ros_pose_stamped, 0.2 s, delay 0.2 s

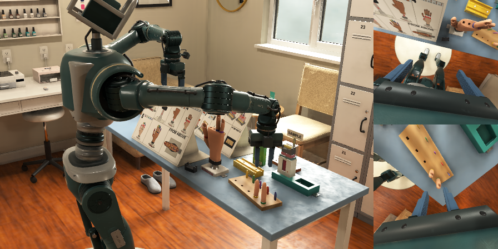R 527 -329 170, -1 -1 -100, 93 -36 -1, 36. L 336 65 356, 0 0 -100, 21 -98 0, 110. Base. Camera -262 -1443 806, 38 86 -35, 92 -40 1
right_pose: {position: {x: 0.5274, y: -0.3293, z: 0.1704}, orientation: {x: 0.825, y: 0.565, z: -0.005, w: 0.000}}
right_gripper: {position: 0.0360}
left_pose: {position: {x: 0.3357, y: 0.0648, z: 0.3561}, orientation: {x: 0.994, y: 0.107, z: -0.001, w: 0.000}}
left_gripper: {position: 0.1096}
base: {forward: 0.0000, left: 0.0000, turn_left: 0.000}

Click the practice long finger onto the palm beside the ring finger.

right_pose: {position: {x: 0.5291, y: -0.3435, z: 0.1326}, orientation: {x: 0.715, y: 0.699, z: -0.006, w: -0.001}}
left_pose: {position: {x: 0.3357, y: 0.0649, z: 0.3560}, orientation: {x: 0.994, y: 0.107, z: -0.001, w: 0.000}}
base: {forward: 0.0002, left: 0.0000, turn_left: 0.000}
